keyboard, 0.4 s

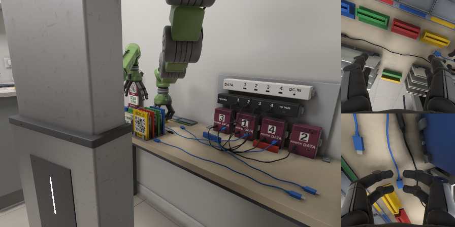R -36 332 1084, 0 100 0, -89 0 -46, 17, tips 19 -16 131, 18 17 130, -18 17 131, -18 -17 131. L -208 225 1205, 0 100 2, 89 1 -46, 126, tips 18 74 147, 18 -74 147, -18 -74 147, -18 74 147. Base. Camera 367, 1 26 97, 100 -2 0

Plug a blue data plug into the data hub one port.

R> a5 f16 w3 q1
